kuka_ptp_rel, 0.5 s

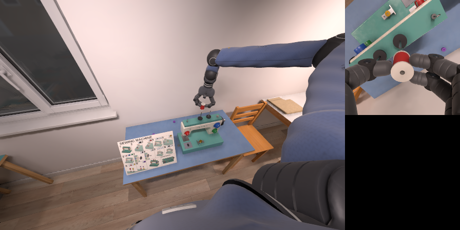R joints 111 63 -120 107 -75 4 87, 696 -493 1155, 2 1 -100, 71 70 2, 24, tips 0 -26 159, 15 19 160, -15 21 161. Torso joints 927. Base. Head -20 45. Camera 131 -39 1745, 66 -24 -71, -34 -94 0

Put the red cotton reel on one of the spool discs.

PTP_REL {A1 -0.06, A2 0.59, A3 -0.05, A4 0.22, A5 0.02, A6 -0.27, A7 -0.36}
GRIP(9.2)
